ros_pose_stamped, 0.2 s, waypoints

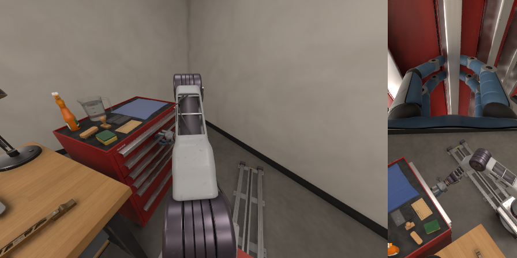R 765 -496 824, 94 -1 -35, -35 0 -94, 22, tips 19 -20 147, 18 18 147, -18 17 147, -18 -20 147. Camera 248 107 1394, 31 -78 -54, -93 -37 0
pose: {position: {x: 0.7654, y: -0.4962, z: 0.8238}, orientation: {x: -0.578, y: 0.585, z: -0.406, w: 0.399}}
gripper: {position: 0.0217}
thumb: {thumb_x: 0.0185, thumb_y: -0.0199, thumb_z: 0.1467}
index: {index_x: 0.0184, index_y: 0.0178, index_z: 0.1468}
middle: {middle_x: -0.0184, middle_y: 0.0174, middle_z: 0.1472}
ring: {ring_x: -0.0184, ring_y: -0.0200, ring_z: 0.1471}

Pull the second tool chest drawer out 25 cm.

pose: {position: {x: 0.7652, y: -0.4955, z: 0.8233}, orientation: {x: -0.578, y: 0.585, z: -0.405, w: 0.399}}
gripper: {position: 0.0000}
thumb: {thumb_x: 0.0185, thumb_y: 0.0138, thumb_z: 0.1281}
index: {index_x: 0.0184, index_y: -0.0252, index_z: 0.1183}
middle: {middle_x: -0.0184, middle_y: -0.0261, middle_z: 0.1176}
ring: {ring_x: -0.0184, ring_y: 0.0262, ring_z: 0.1170}
